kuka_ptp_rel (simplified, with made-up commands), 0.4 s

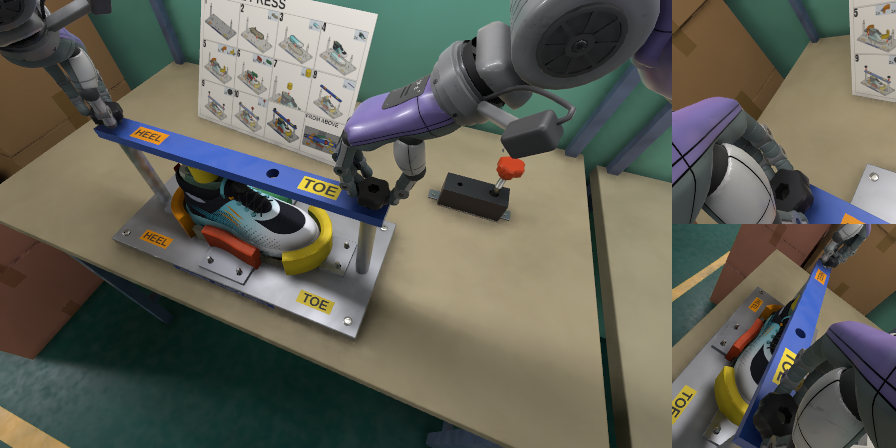R joints 138 50 -109 127 93 -44 10, 407 -46 219, 0 -1 -100, 39 92 -1, 31, tips 14 24 124, 21 71 126, 3 70 125, -13 65 122. L joints 131 63 -103 104 60 -79 76, 563 340 220, 0 0 -100, -84 -54 0, 32, tips 15 -24 124, 20 -72 125, 3 -72 125, -12 -68 121. Torso joints 422. Base. Head 0 54. Camera 162 0 493, 58 0 -81, 0 -100 0

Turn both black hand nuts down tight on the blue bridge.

R: PTP_REL {A1 0.48, A2 -6.75, A3 2.52, A4 8.80, A5 -24.70, A6 -21.16, A7 58.62}
R: GRIP(16.8)
R: SET_thumb({thumb_x 0.4, thumb_y -2.1, thumb_z 1.4})
R: SET_index({index_x -0.1, index_y 1.2, index_z 0.1})
R: SET_ring({ring_x 0.0, ring_y -1.1, ring_z 0.0})
L: PTP_REL {A1 -1.53, A2 5.53, A3 2.48, A4 -2.75, A5 11.77, A6 15.22, A7 -34.31}
L: GRIP(17.8)
